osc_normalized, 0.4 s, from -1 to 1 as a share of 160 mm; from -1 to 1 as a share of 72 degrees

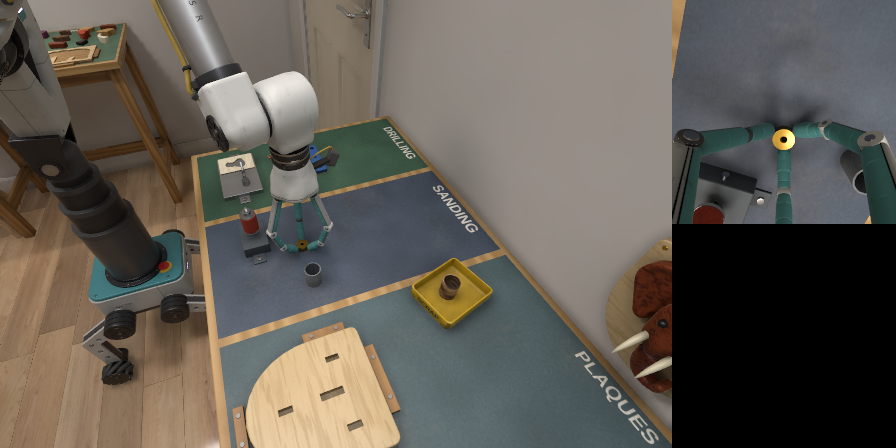R 501 -458 13, -1 0 -100, -18 -98 0, 22, tips 0 -18 200, 15 9 200, -15 8 200. Base. Camera 431 -893 534, 21 65 -73, 94 -33 -2

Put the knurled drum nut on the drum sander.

[-0.002, -0.001, 0.011, 0.000, 0.000, 0.000, 0.95, 0.000, 0.033, -0.013, -0.044, -0.021, -0.017, 0.040, -0.021, -0.017, 0.000, 0.000, 0.000]
